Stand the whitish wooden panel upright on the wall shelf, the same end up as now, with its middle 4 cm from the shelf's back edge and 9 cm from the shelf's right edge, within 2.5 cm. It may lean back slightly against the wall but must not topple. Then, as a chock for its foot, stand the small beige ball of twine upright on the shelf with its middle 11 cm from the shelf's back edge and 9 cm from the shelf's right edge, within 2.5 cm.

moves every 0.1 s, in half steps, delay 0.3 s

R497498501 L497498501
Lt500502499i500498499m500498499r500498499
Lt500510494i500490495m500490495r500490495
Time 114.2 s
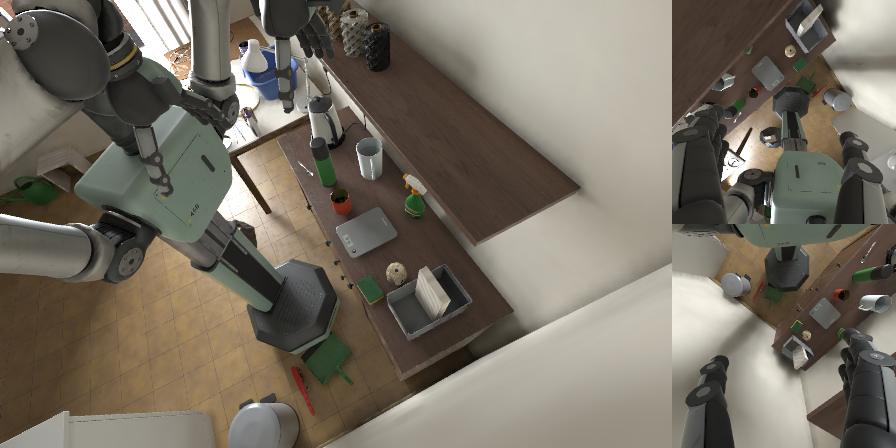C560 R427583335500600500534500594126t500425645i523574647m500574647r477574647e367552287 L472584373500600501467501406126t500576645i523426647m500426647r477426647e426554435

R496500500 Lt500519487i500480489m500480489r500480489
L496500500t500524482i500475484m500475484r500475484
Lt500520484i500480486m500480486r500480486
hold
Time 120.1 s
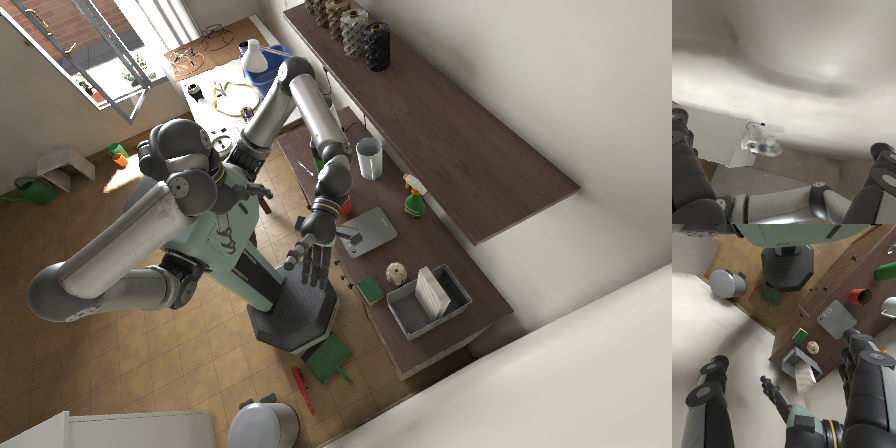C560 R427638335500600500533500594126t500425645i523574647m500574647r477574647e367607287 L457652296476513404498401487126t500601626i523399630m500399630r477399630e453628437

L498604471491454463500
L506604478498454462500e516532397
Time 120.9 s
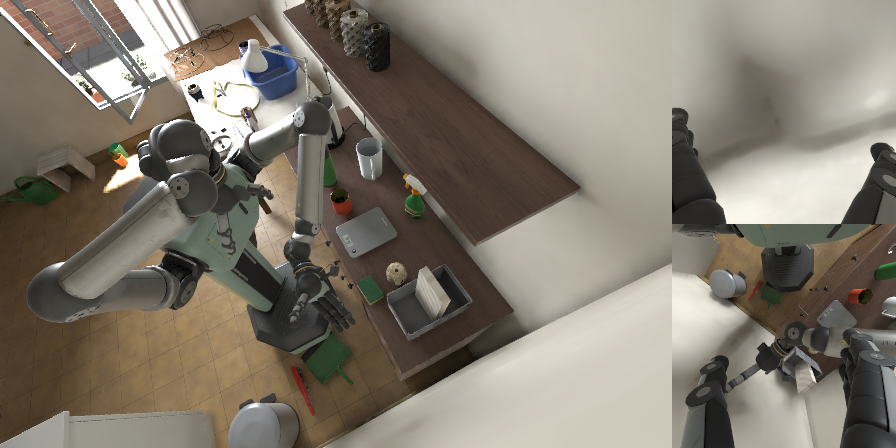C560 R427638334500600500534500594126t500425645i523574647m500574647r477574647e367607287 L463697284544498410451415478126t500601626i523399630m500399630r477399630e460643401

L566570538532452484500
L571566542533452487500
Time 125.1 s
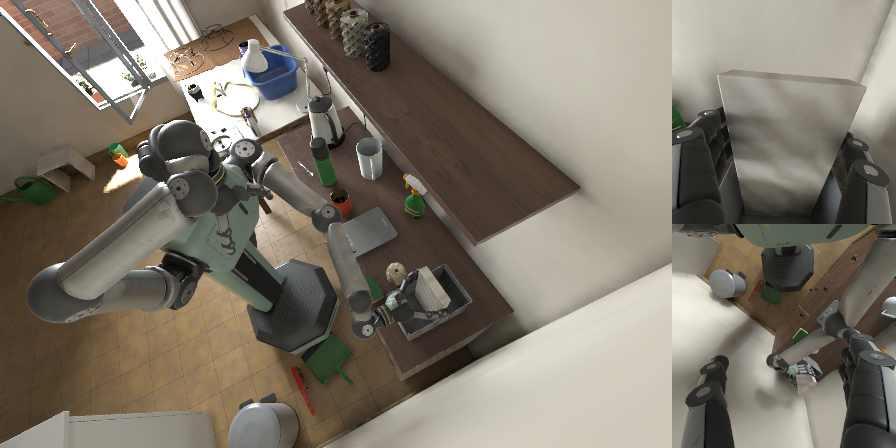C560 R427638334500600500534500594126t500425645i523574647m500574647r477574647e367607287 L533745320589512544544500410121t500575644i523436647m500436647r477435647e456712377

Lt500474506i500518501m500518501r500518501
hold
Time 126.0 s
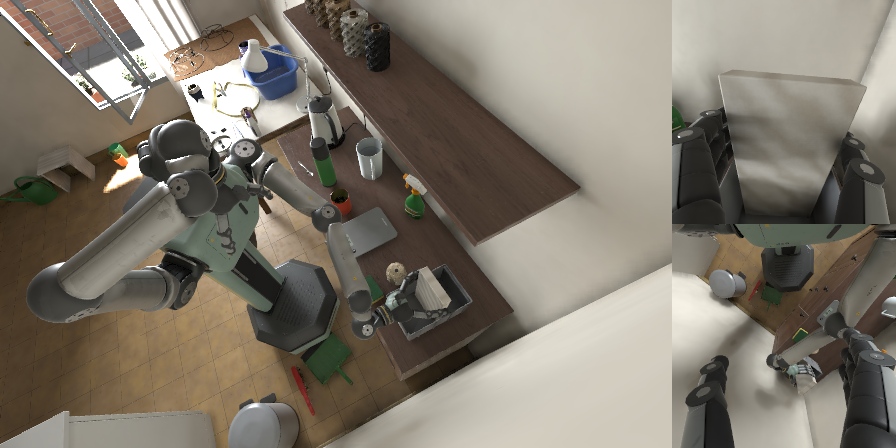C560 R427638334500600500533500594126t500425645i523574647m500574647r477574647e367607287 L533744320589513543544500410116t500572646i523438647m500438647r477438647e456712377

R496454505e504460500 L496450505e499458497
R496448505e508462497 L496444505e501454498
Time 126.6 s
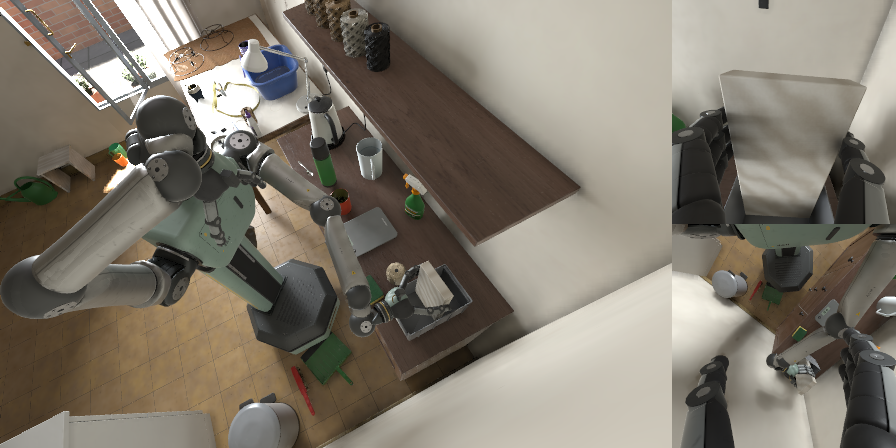C560 R427625334500600501533500594126t500425645i523574647m500574647r477574647e367595286 L533731320589513543544500410116t500572646i523438647m500438647r477438647e457700378

R496460505e506460501 L498458504e497460496
R496458503e504458500 L496454503e497458496
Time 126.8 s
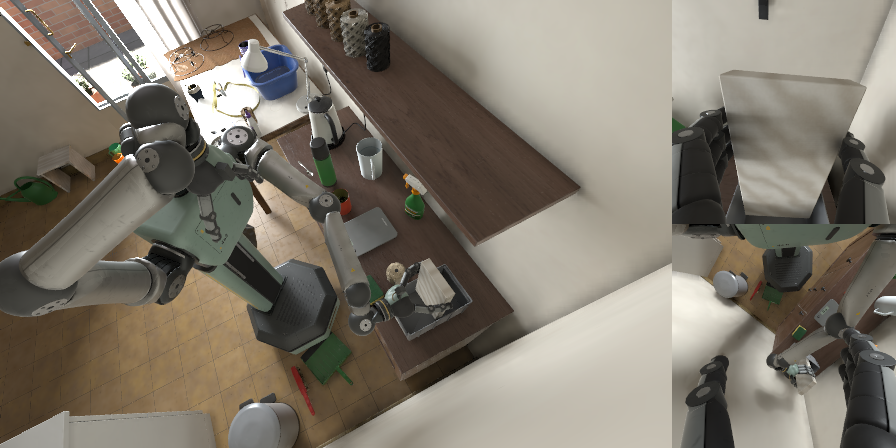C560 R427620334499600501534500594126t500425645i523574647m500574647r477574647e367591286 L533726320589513544544500410116t500572646i523438647m500438647r477438647e457695378

R496456503e506458501 L496452503e497456496
R498456504e506460501 L496454503t500475506e498458495
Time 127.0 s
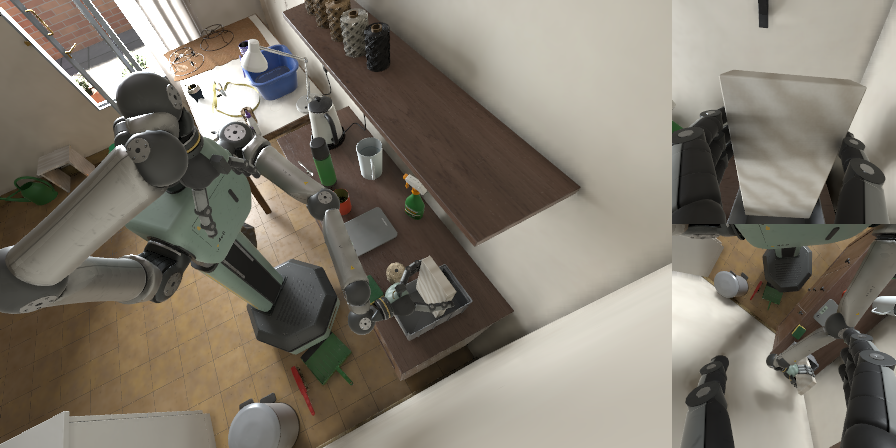C560 R427616334500600500533500594126t500425645i523574647m500574647r477574647e367586286 L533722320589513544544500410116t500572646i523438647m500438647r477438647e457691378

R498458504e506460501 L498456504e496458494
R498460504e506462501 L497458505e496460494
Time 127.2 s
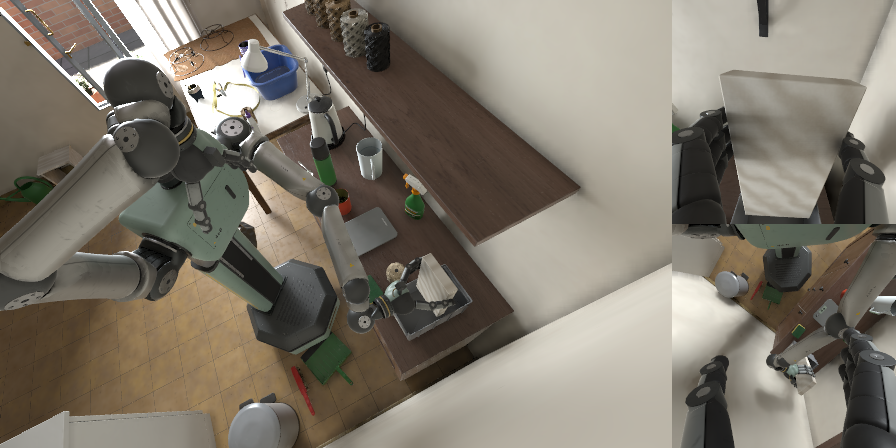C560 R427611334500600500533500594126t500425645i523574647m500574647r477574647e367582286 L533717320589513544544500410116t500572646i523438647m500438647r477438647e457686378

R496460503e506462501 L497458505e497460496
R496460505e506460501 L498458504e497460496
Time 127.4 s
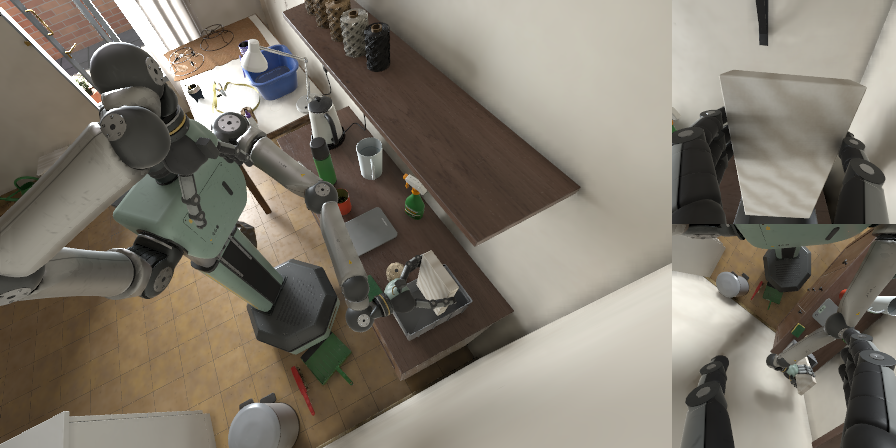C560 R427606334500600501534500594126t500425645i523574647m500574647r477574647e367577286 L533713320589513544544500410117t500572646i523438647m500438647r477438647e457682378

R496458505e506458501 L496454503e497458496
R497456505e506460501 L496454503e497458496
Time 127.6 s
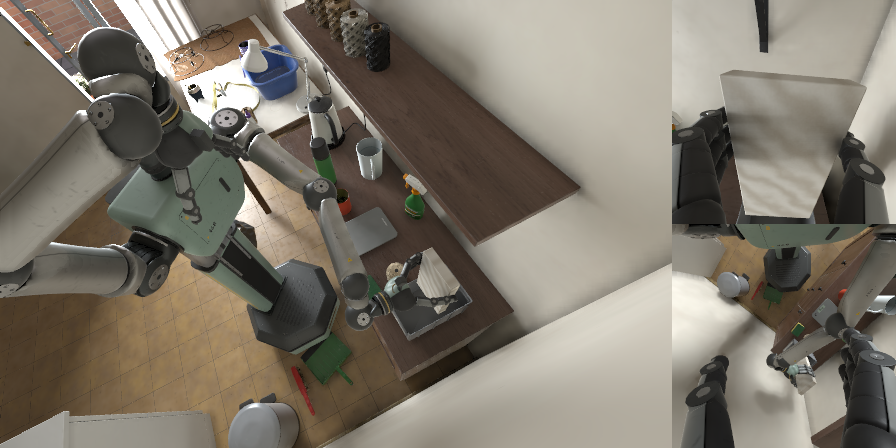C560 R427602334499600500534500594126t500425645i523574647m500574647r477574647e367573286 L533708320589513544544500410117t500572646i523438647m500438647r477438647e457677378

R498456504e506460501 L498456504e498458495
R496460503e506462501 L497458505e496458494
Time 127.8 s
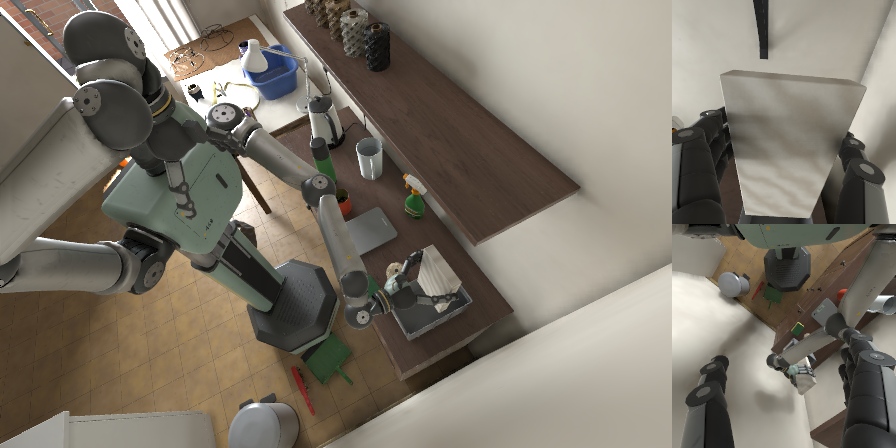C560 R427598334500600500533500594126t500425645i523574647m500574647r477574647e367568286 L533704320589513544544500410117t500572646i523438647m500438647r477438647e457673378

R496460503e506460501 L496456503e496458494
R496460503e506460501 L496458503e495458496
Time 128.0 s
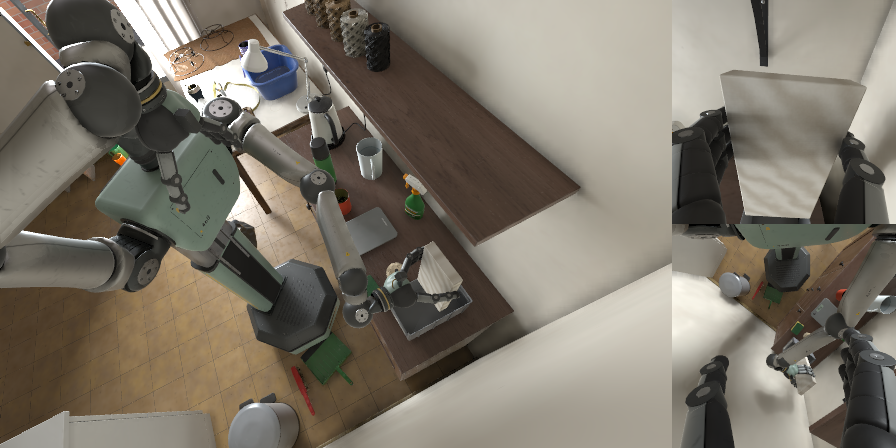C560 R427593334500600501534500594126t500425645i523574647m500574647r477574647e367564286 L533699320589513544544500410117t500572646i523438647m500438647r477438647e457668378

R497468505e505458504 L496466503e494462493
R497476505e505466504 L497474505e493470492
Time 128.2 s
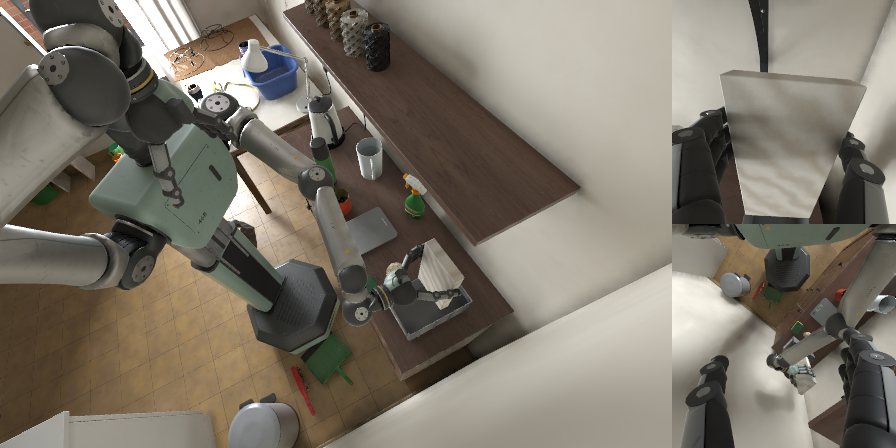C560 R427589334500600500533500594126t500425645i523574647m500574647r477574647e367559286 L533695320589513544544500410117t500572646i523438647m500438647r477438647e457664378

Re505484503 L497486505e494484493
R496496503 Le497496496
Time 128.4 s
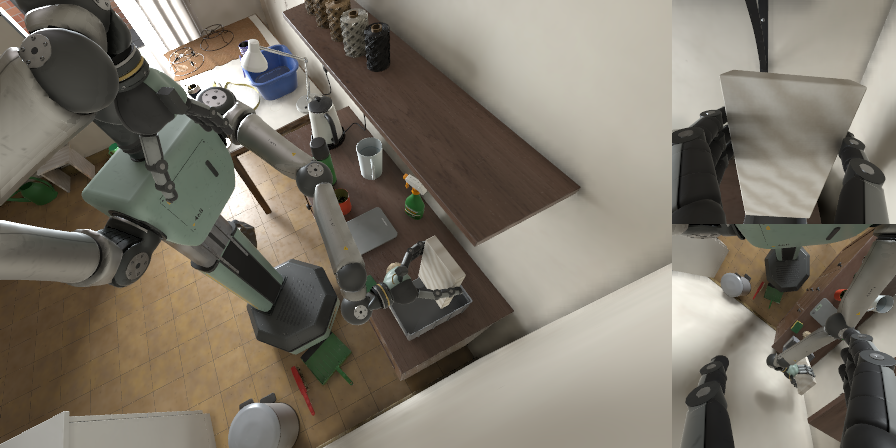C560 R427585334500600501534500594126t500425645i523574647m500574647r477574647e367554287 L533691320589513544544500410117t500572646i523438647m500438647r477438647e457660378

hold
hold
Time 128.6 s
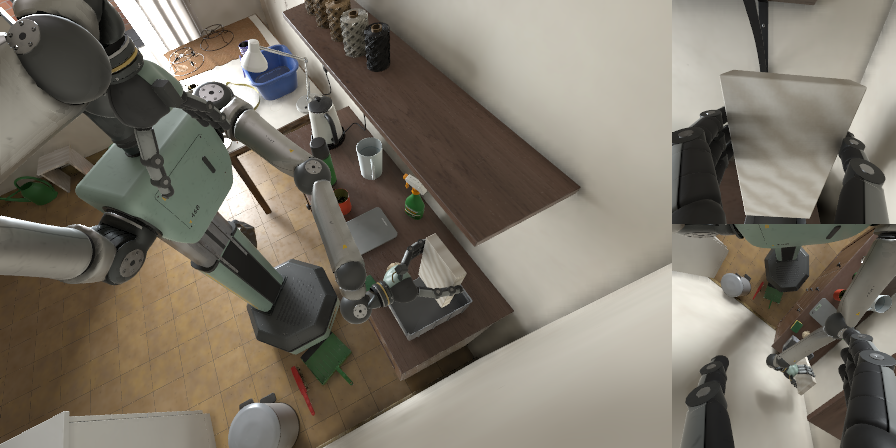C560 R427584334500600501534500594126t500425645i523574647m500574647r477574647e367552287 L533690320589513544544500410117t500572646i523438647m500438647r477438647e456658377

L496494503
Lt500476506r500518502
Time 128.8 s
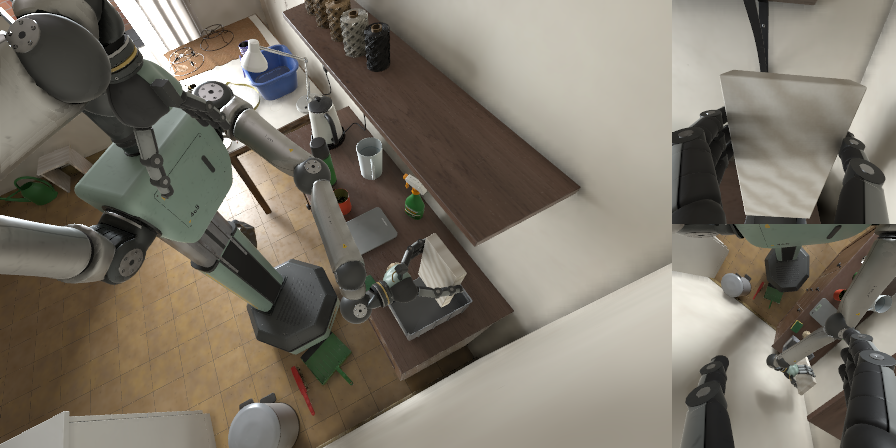C560 R427584334500600501534500594126t500425645i523574647m500574647r477574647e367552287 L533690320589513544544500410117t500572646i523438647m500438647r477438647e456658377

L493480497
L488458488501502498500
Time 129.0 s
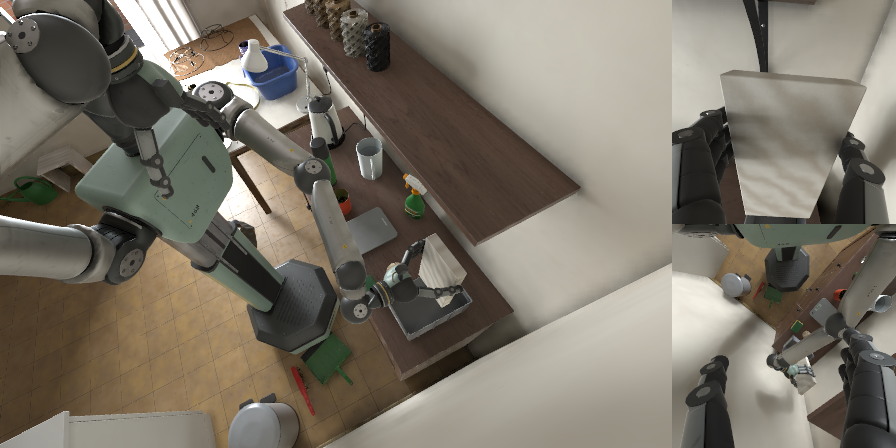C560 R427584334499600501534500594126t500425645i523574647m500574647r477574647e367552287 L533690320589513544544500410117t500572646i523438647m500438647r477438647e456658377

L485432475
L482410467500504500500
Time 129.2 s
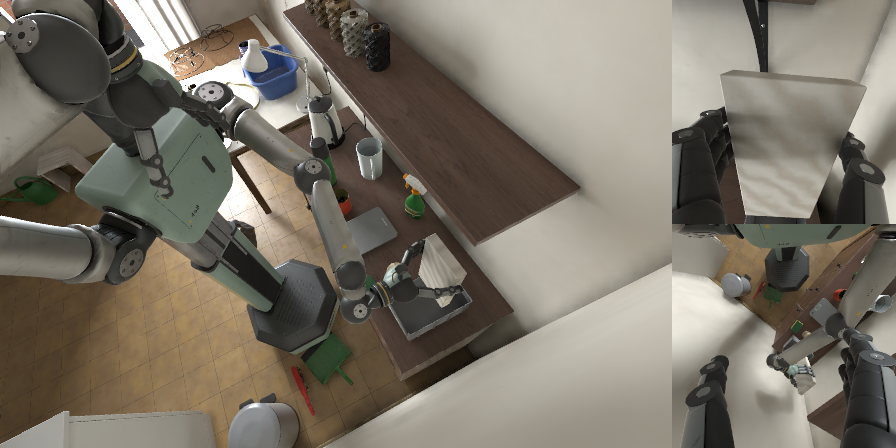C560 R427584334500600501534500594126t500425645i523574647m500574647r477574647e367552287 L533689319589513544544500410117t500573646i523438647m500438647r477438647e456657377

L480398464498506499500
L482394467499506497500
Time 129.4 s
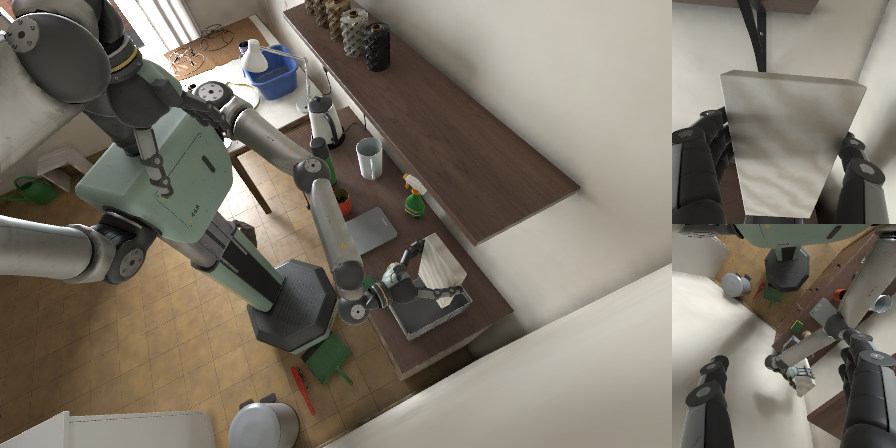C560 R427584334500600501534500594126t500425645i523574647m500574647r477574647e367552287 L532682317590512543543500410117t500573646i523438647m500438647r477438647e456655376

R497498505 L484394473501506498500
L487392476500506500500
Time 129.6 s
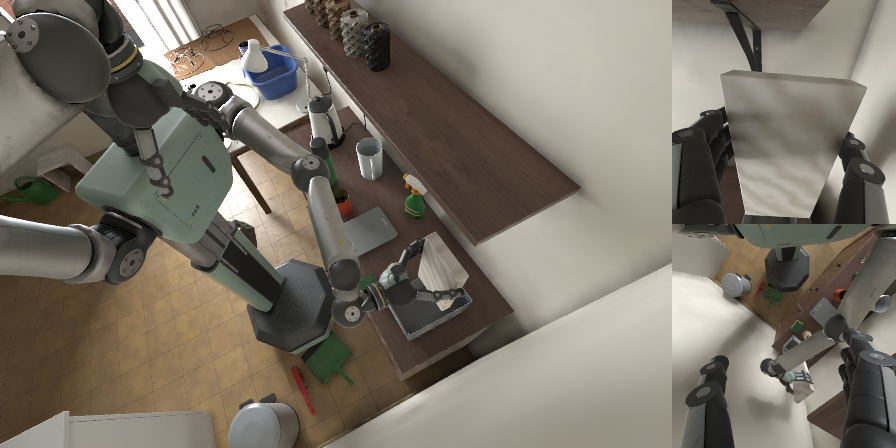C560 R427584334500600501534500594126t500425645i523574647m500574647r477574647e367552287 L530672312591512541541500409117t500573646i523438647m500438647r477438647e457650374

L489390481498506499500
L492388485499506497500
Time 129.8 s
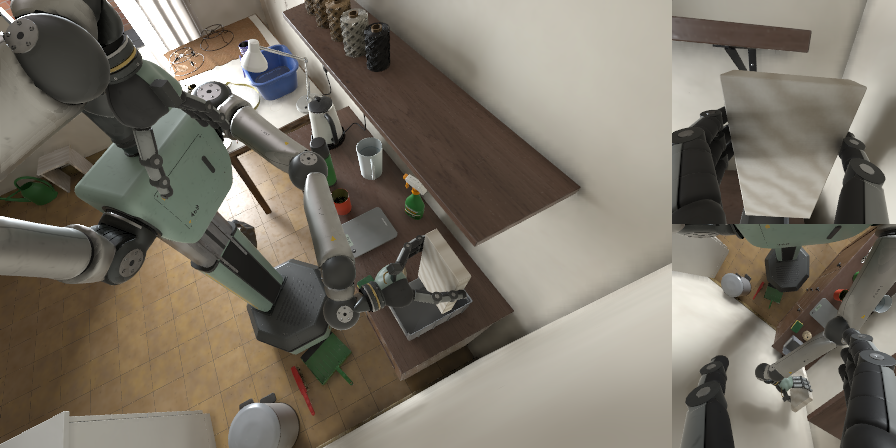C560 R427584334500600501534500594126t500425645i523574647m500574647r477574647e367552287 L528660308592511539539500408117t500573646i523438647m500438647r477438647e456645373

L492388489501506498500e498448495
L491386496e500450500
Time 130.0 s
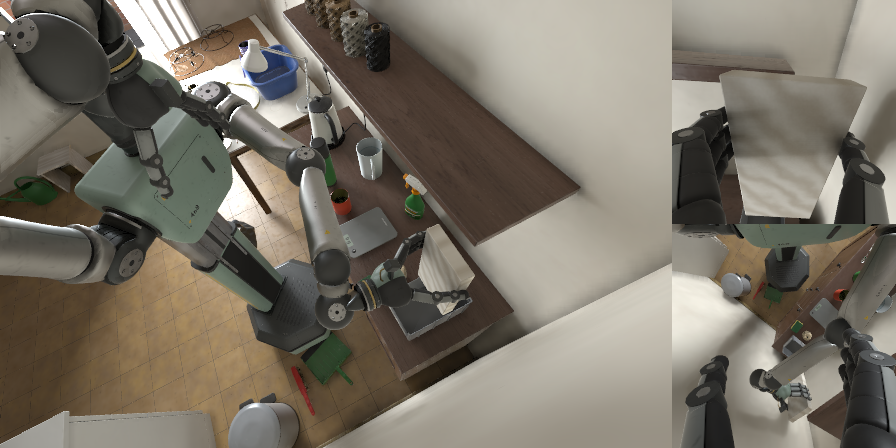C560 R427584334500600501534500594126t500425645i523574647m500574647r477574647e367552287 L527649306592512537537499407117t500573646i523438647m500438647r477438647e456640372

L491388505500504500500e496448498
L491388509499506497500e495446497
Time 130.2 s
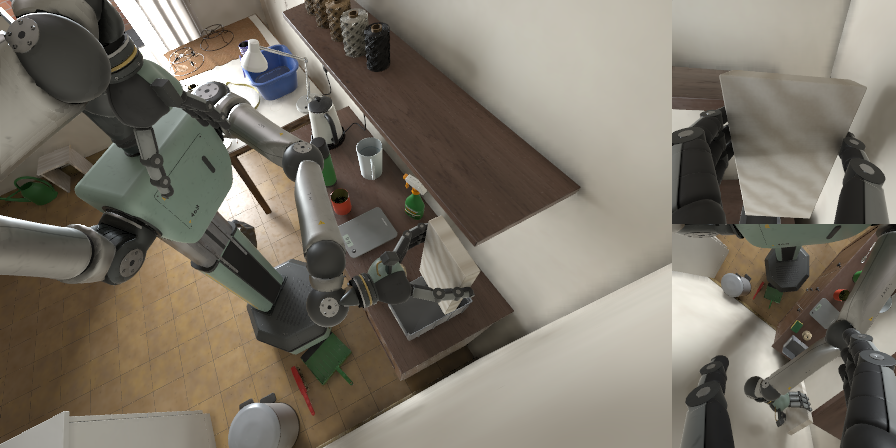C560 R427584334500600501533500594126t500425645i523574647m500574647r477574647e367552287 L527637304593511535535500406117t500573646i523438647m500438647r477438647e456634371

L490390515499506497500t500477506e494446499
L492392521
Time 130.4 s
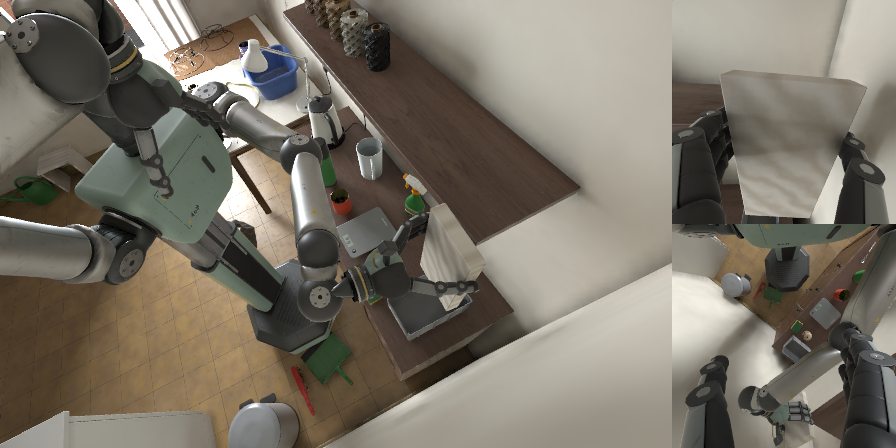C560 R427584334500600501533500594126t500425645i523574647m500574647r477574647e367552287 L526625303594512533534500406117t500573646i523438647m500438647r477438647e456628371

L497390530
L502396538
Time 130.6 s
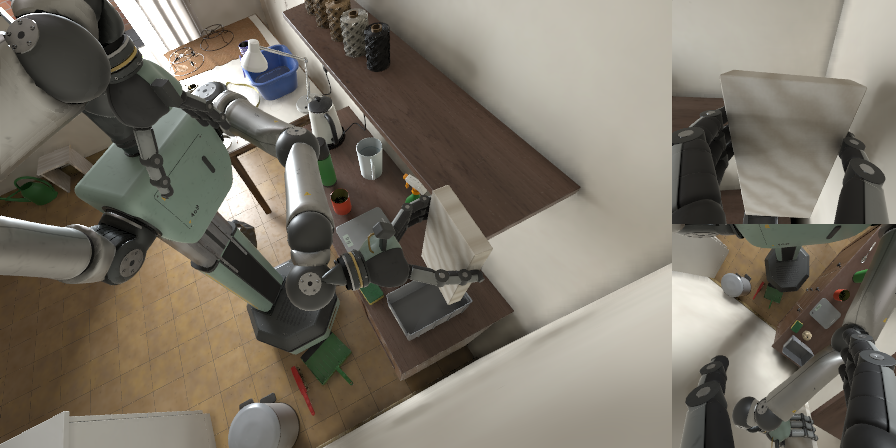C560 R427584334500600501533500594126t500425645i523574647m500574647r477574647e367552287 L525613304594511531531500405117t500573646i523438647m500438647r477438647e456623371

L512398550e500446518
L523410559e498444519
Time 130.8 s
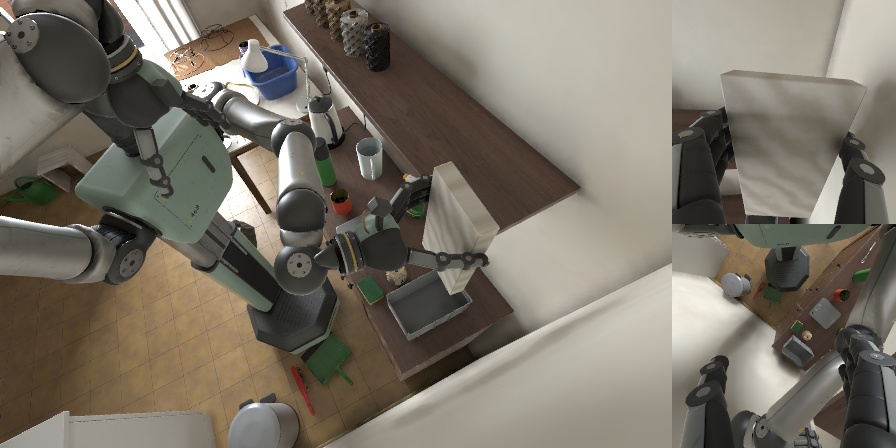C560 R427584334500600501533500594126t500425645i523574647m500574647r477574647e367552287 L525601307595511531531500405117t500573646i523438647m500438647r477438647e455617372

L539424567e494440522
L552436573501498498500e496442527
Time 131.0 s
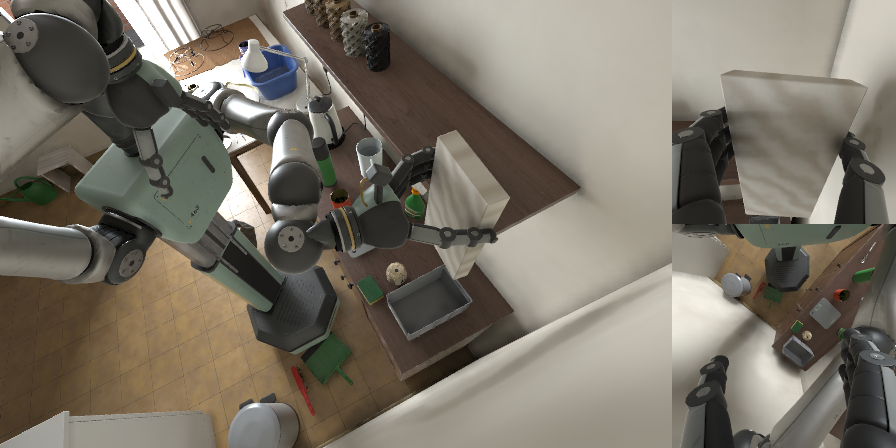C560 R427584334500600501534500594126t500425645i523574647m500574647r477574647e367552287 L527590311594511531531500405117t500573646i523438647m500438647r477438647e455611374

L563450576e501448531
L571466575498496499500
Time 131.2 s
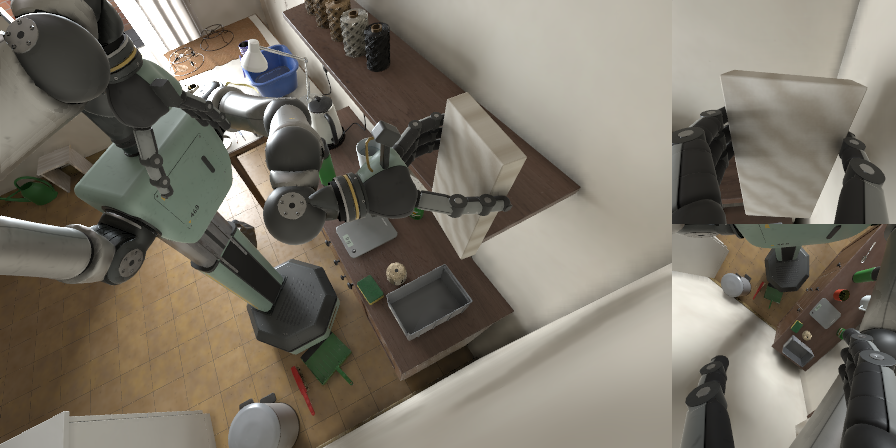C560 R427584334500600501534500594126t500425645i523574647m500574647r477574647e367552287 L531582318594511531531500405117t500573646i523438647m500438647r477438647e455605376

L575480575498496499500
L580488573
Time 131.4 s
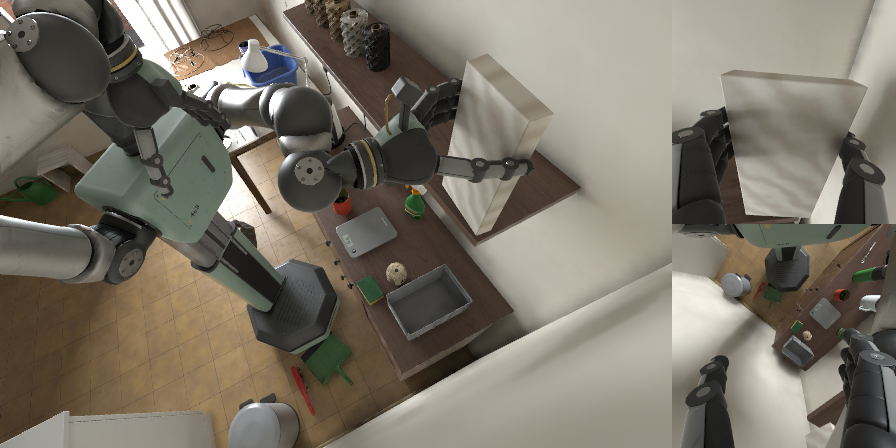C560 R427584334500600501534500594126t500425645i523574647m500574647r477574647e367552287 L539576326594510532532500405117t500573646i523438647m500438647r477438647e455599380

L582500570500498500500e511490527
L580508569501496498500e506494516
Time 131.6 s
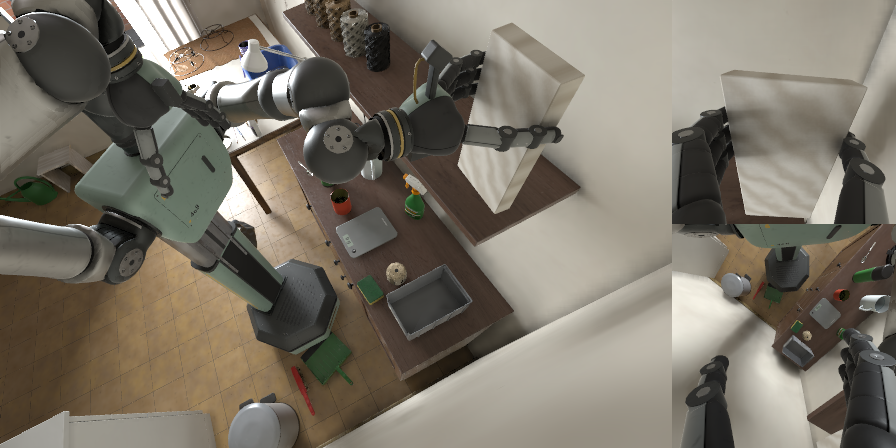C560 R427584334500600501534500594126t500425645i523574647m500574647r477574647e367552287 L547574334594510534534499406117t500573646i523438647m500438647r477438647e456596384

L577522565499496497500e506504510
L570534558t500478506i500517502m500517502e512514508
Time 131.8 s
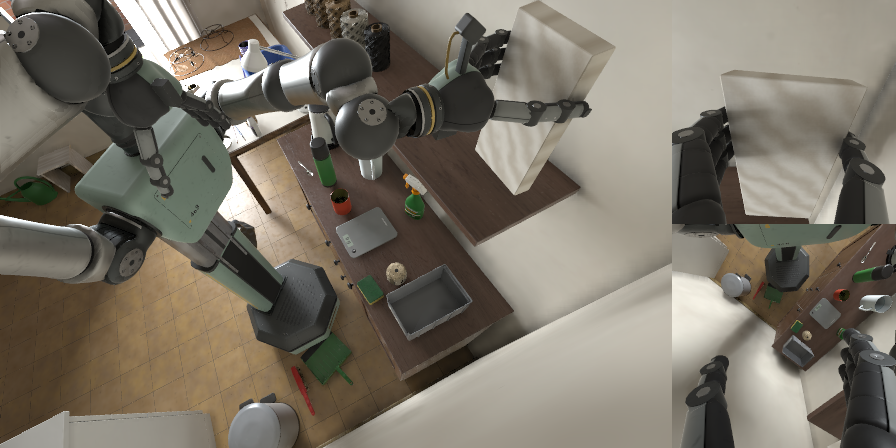C560 R427584334500600500534500594126t500425645i523574647m500574647r477574647e367552287 L557574341593511534535500406117t500573646i523438647m500438647r477438647e458595388

L554546545501498498500e521524512
L533554529e525530518
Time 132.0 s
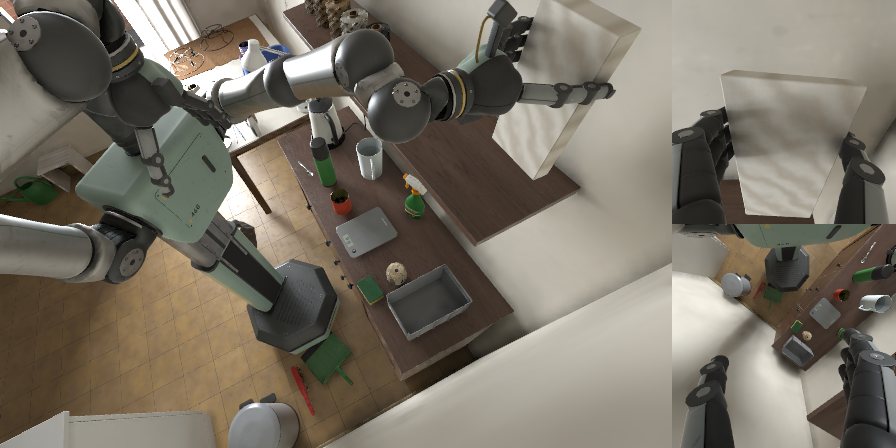C560 R427584334500600500534500594126t500425645i523574647m500574647r477574647e367552287 L567577348593510536536499407117t500573646i523438647m500438647r477438647e458595389

L512548512
L499536506
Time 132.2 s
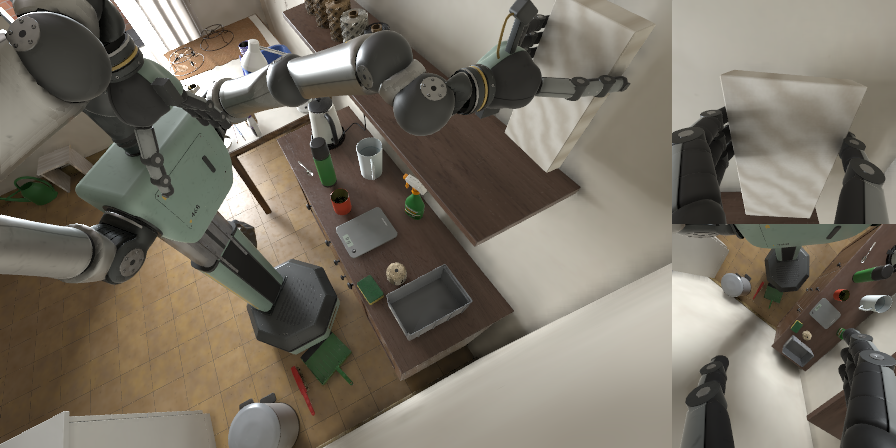C560 R427584334500600500533500594126t500425645i523574647m500574647r477574647e367552287 L574582354592510537537499407117t500573646i523439647m500439647r477438647e461597391

L494524504
L490522502
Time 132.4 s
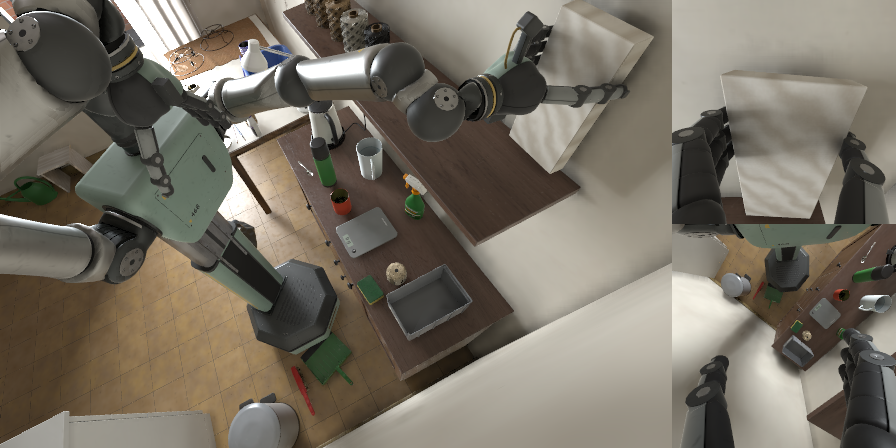C560 R427584334499600500534500594126t500425645i523574647m500574647r477574647e367552287 L576588355592510537537500407117t500574645i523439647m500439647r477439647e463600394

L492516503
hold
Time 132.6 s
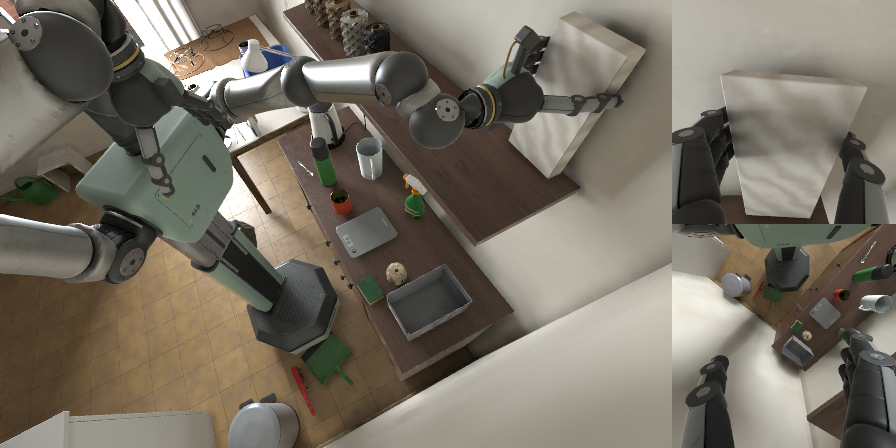C560 R427584335499600500534500594126t500425645i523574647m500574647r477574647e367552287 L576591355593509537537500407117t500574645i523439647m500439647r477439647e465601395

hold
Lt500484505i500511502m500511502r500512502
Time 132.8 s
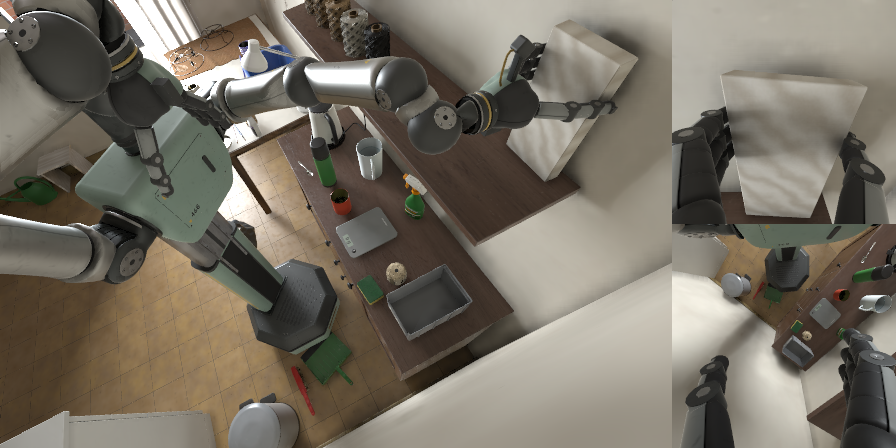C560 R427584334500600500533500594126t500425645i523574647m500574647r477574647e367552287 L576593355592509537537499407117t500574645i523439647m500439647r477439647e465602396

Lt500496502i500503501m500503501r500503501
Lt500501500i500499500m500499500r500499500
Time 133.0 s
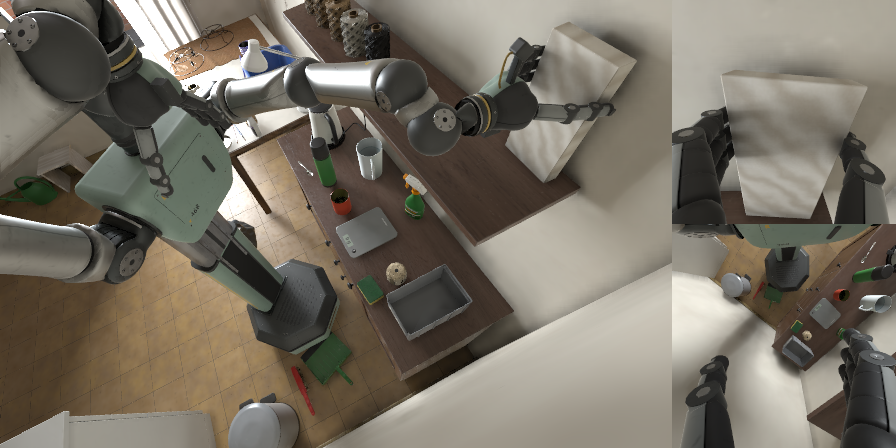C560 R427584334500600500534500594126t500425645i523574647m500574647r477574647e367552287 L576593355592509537537500407117t500574645i523439647m500439647r477439647e465602396

hold
Li500499500m500499500r500499500
Lt500499500i500499500m500499500r500499500
L496498503t500502499i500496500m500496500r500496500
